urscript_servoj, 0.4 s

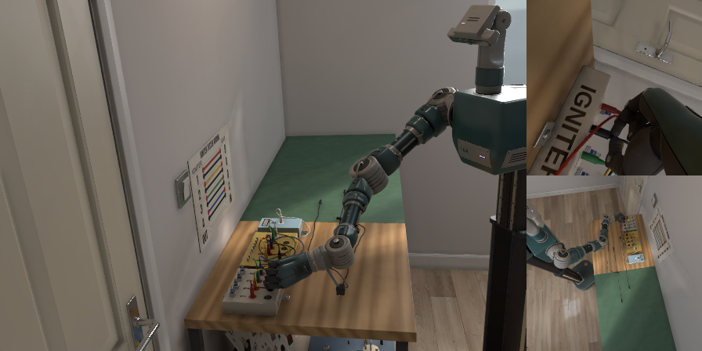R joints 59 1 -86 46 -18 -62 28, 754 -29 72, 54 -77 -35, 83 56 3, 0, tips 15 38 106, 19 53 109, 7 45 63, -10 43 56, -22 42 51. Torso joints 795. Base. Camera 1130 1194 851, -29 -89 -34, -94 33 -8
servoj([1.0288, 0.0259, -1.5006, 0.8114, -0.3131, -1.0772, 0.4821])
rq_move(255)
set_thumb([0.015, 0.038, 0.106])
set_index([0.019, 0.053, 0.109])
set_middle([0.007, 0.045, 0.063])
set_ring([-0.010, 0.043, 0.056])
set_little([-0.022, 0.042, 0.051])
set_torso([0.795])
set_base([0.000, 0.000, 0.0000])

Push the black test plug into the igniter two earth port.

servoj([1.0250, 0.0335, -1.5000, 0.8219, -0.2995, -1.0800, 0.4712])
set_thumb([0.018, 0.035, 0.106])
set_index([0.018, 0.059, 0.107])
set_middle([0.007, 0.043, 0.071])
set_ring([-0.010, 0.040, 0.063])
set_little([-0.021, 0.040, 0.055])
set_torso([0.794])
set_base([0.000, 0.000, 0.0003])
